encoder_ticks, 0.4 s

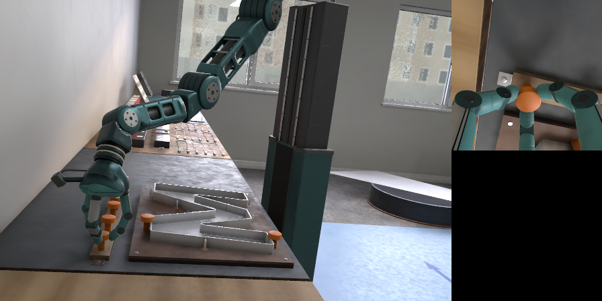R joints -31 40 41 25 -47 139, 545 320 48, 0 0 -100, -50 -87 0, 24, tips 0 -19 151, 19 11 152, -17 10 152. Torso joints 808. Base. Camera 673 1214 422, -39 -90 -19, -92 38 11
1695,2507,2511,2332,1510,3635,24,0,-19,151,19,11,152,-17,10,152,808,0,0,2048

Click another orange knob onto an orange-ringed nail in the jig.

1694,2488,2606,2306,1440,3675,9,0,8,135,-14,-8,128,17,-9,126,808,0,0,2048
